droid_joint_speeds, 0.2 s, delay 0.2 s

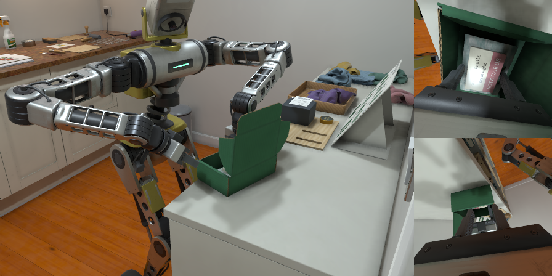R joints 79 86 -90 122 -54 52 -64, 347 -207 102, 8 74 -67, -99 11 0, 41. L joints 97 8 -109 93 -83 71 -15, 401 -25 30, 0 0 -100, 99 -13 0, 80. Torso joints 384. Base. Camera 976 -843 597, -60 68 -43, 75 66 1

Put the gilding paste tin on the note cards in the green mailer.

[0.00, 0.00, 0.00, 0.00, 0.00, 0.00, 0.00, 0.63, 0.32, 0.58, 0.20, 0.45, 0.21, 0.27, -0.31, 0.28, -0.001, 0.000, 0.000, 0.00]
